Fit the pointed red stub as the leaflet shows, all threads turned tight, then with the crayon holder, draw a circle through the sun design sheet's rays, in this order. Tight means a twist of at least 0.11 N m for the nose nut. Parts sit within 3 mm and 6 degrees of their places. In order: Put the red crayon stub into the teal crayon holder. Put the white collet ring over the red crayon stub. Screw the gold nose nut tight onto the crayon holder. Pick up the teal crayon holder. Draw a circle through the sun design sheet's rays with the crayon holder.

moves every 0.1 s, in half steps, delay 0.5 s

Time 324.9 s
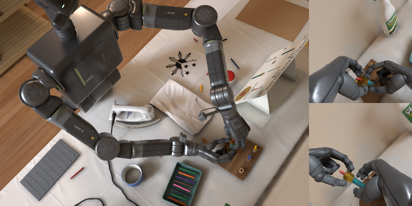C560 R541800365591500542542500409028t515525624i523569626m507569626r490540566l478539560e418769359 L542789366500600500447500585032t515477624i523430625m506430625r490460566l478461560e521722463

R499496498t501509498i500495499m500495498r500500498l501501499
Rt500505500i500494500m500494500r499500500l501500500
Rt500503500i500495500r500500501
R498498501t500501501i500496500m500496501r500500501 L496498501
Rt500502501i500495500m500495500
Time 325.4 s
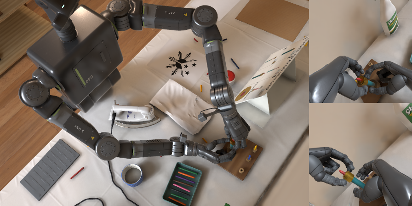C560 R541801365591500542542500409028t515525624i523568626m507568626r490540566l478539560e419769359 L542789366500600500447500585032t515477624i523430625m506430625r490460566l478461560e521722463

Rt500503500i500495500m500494500
Rt500501500i500499500m500499500
Rt501509497i499497499m499496498r500500499l500500499
Rt502517494i499494497m499493496r500500497l500500497
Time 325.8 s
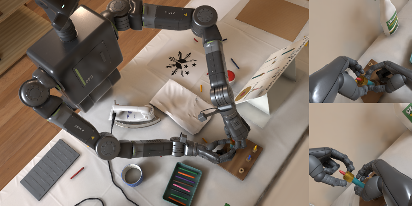C560 R541800365591500542542500409016t515531624i524563626m507563625r490540566l479539560e419769359 L542789366500600500447500585032t515477624i523430625m506430625r490460566l478461560e521722463

Rt502521492i498491496m499490495l501500497
Rt502519493r500500497
Rt501519493i498490496m500489495r500500497l501501497
hold
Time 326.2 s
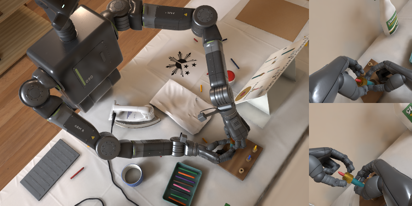C560 R541800365591500542542500409013t515531625i524559626m507559626r490540566l479539560e419769360 L542789366500600500447500585032t515477624i523430625m506430625r490460566l478461560e521722463

Ri499490497r500500497
Rr500500497l500500498
hold
Rr500501497l500500498 Lt500498500i500501500m500502500
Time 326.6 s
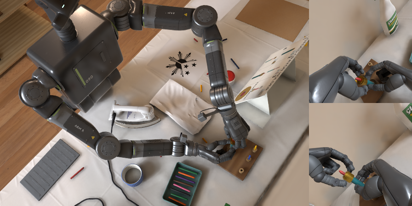C560 R541800365591500542542500409010t515534624i523559625m506559626r490540563l479539557e419769360 L542789366500600500447500585032t515477624i523430625m506430625r490460566l478461560e521722463

L500496500t501495499
L503498501t500497500i500502500
Rr499501499l500501499 Lt500496500i500504500m500505500
hold
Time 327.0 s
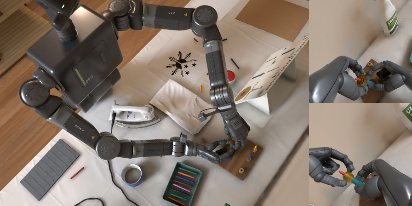C560 R541801365591500542542500409010t515534624i524559625m507559625r490540560l479540554e419769360 L542789366500600500447500585032t515477624i523430625m506430625r490460566l478461560e521722463

Lt500496500i500504500m500505500
Rt502519493r500502499l500501499 Lt500501500i500504500m500505500
Lt500502500i500504500m500505500
Li500504500m500505500
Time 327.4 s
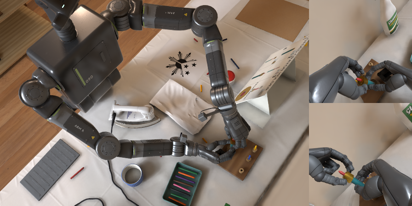C560 R541801365591500542542500409010t515534624i524559625m507559625r490541557l479540552e419769360 L543789366500600500447500585027t515473624i523432625m506432625r490460566l478461560e521722463

Li500504500m500499500
Li500504500
Li500505500
Lt501491498i500503499m500505498r500500499
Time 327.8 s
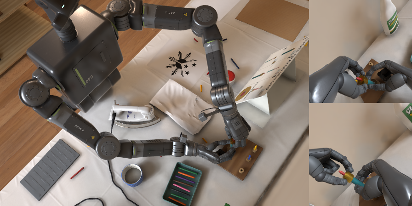C560 R541801365591500542542500409010t515534624i524559625m507559625r490542556l478541551e419769360 L543789366500600500447500585020t515473624i523437625m506438625r490460566l478461560e521722463

Lt501484496i499505497m500509497r500500497l501500497
hold
Li499506498r500500497
Lt501484496i498508498m500508497r500500497l501499497
